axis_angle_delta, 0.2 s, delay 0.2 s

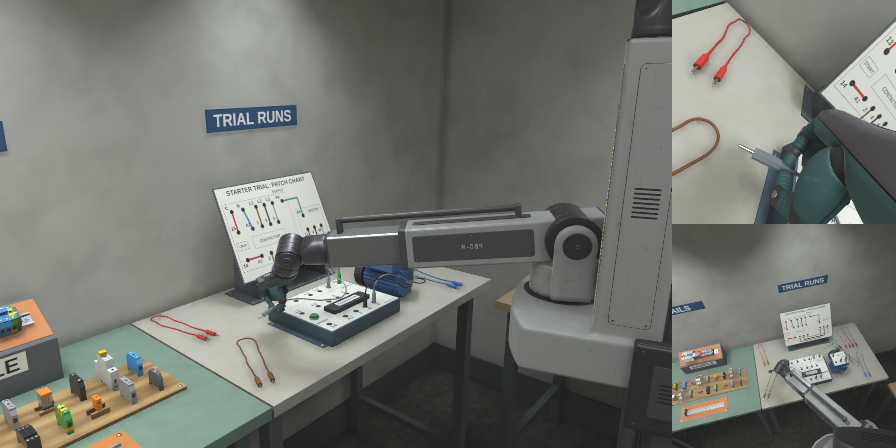R 751 71 68, -7 -12 -99, 88 -48 -1, 0, tips 18 39 104, 19 54 103, 7 33 77, -8 30 69, -17 30 62. Base. Camera 34 1213 667, 41 -88 -26, -91 -42 -1

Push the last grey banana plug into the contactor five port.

position: -4.3 -9.6 2.8; rotation: -0.84 0.46 -0.29 17.6; thumb: 0.0 0.5 -0.3; index: 0.1 -0.6 -0.4; middle: 0.0 -0.1 -0.4; ring: 0.0 0.0 -0.4; little: 0.1 0.0 -0.3
base: 0.0 0.0 0.0
